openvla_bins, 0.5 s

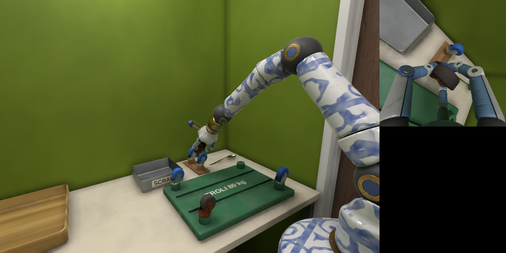R 45 97 963, -32 58 75, 75 -33 58, 22, tips 0 -19 144, 14 9 143, -18 11 145. Base. Camera 486, -4 -97 -25

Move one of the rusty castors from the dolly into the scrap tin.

32 135 128 131 122 128 12 128 128 128 128 128 129 128 127 127 128 128 128
